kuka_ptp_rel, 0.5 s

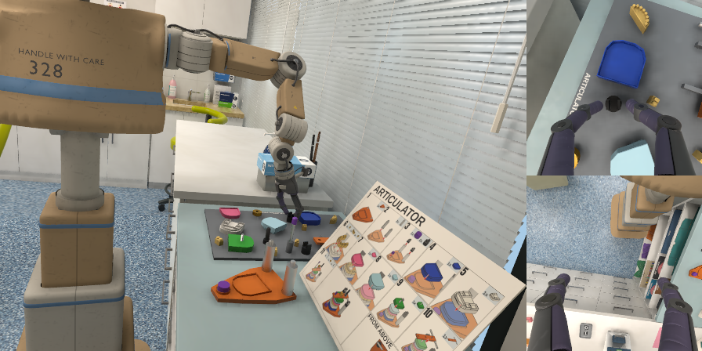R joints 143 28 -99 117 -83 49 88, 285 -196 424, 0 0 -100, 0 100 0, 126, tips 0 -74 146, 0 74 147. L joints 79 98 -129 109 -51 -33 -65, 96 628 38, -11 36 -93, 96 29 0, 33, tips 0 25 146, 0 -24 146. Torso joints 674. Base. Camera 1106 102 509, -88 36 -30, 33 93 15

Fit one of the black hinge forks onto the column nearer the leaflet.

R: PTP_REL {A1 -0.06, A2 0.03, A3 0.02, A4 0.10, A5 0.06, A6 -0.07, A7 0.10}
L: PTP_REL {A1 -2.93, A2 0.21, A3 2.36, A4 -0.05, A5 0.82, A6 0.30, A7 -0.42}
L: GRIP(31.2)
L: SET_thumb({thumb_x 0.0, thumb_y -3.7, thumb_z 0.0})
L: SET_index({index_x 0.0, index_y 4.7, index_z -0.1})
